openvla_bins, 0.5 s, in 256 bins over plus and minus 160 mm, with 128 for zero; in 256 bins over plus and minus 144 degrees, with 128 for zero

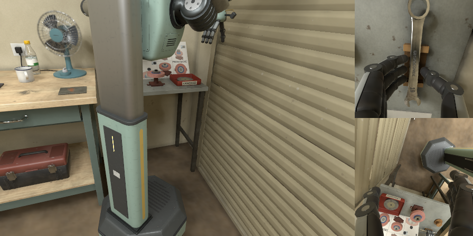R 196 -406 1033, -6 89 45, -69 29 -67, 126, tips 0 -75 145, 23 74 147, 0 74 147, -23 74 147. L -476 -360 1598, -5 90 42, -34 -41 85, 24, tips 0 22 145, 23 -19 147, 0 -20 147, -23 -20 147. Base. Camera 1326, 6 -88 -46

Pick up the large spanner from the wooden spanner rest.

128 128 128 128 128 128 255 128 128 128 128 128 128 128 128 128 128 128 128 128 129 129 128 128 128 28 128 125 128 128 132 128 128 132 128 128 132 128 128 128 128
